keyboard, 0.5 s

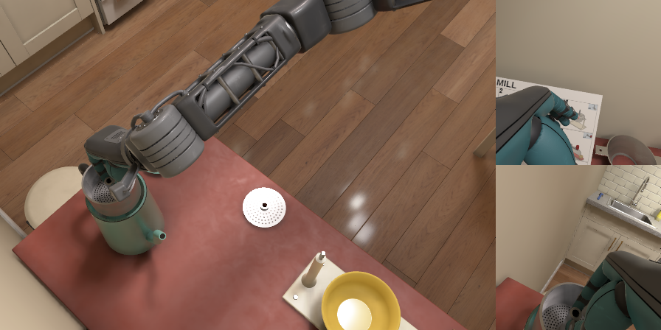R -214 703 344, -17 98 -12, -76 -5 65, 3, tips 15 34 123, 16 59 125, 7 45 63, -10 43 56. L 334 577 2, -61 76 22, 32 -2 95, 96, tips 15 12 123, 21 -106 124, 4 -106 125, -13 -107 122. Camera 915, 2 88 47, 100 -2 0

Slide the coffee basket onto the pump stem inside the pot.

R> f32 x3
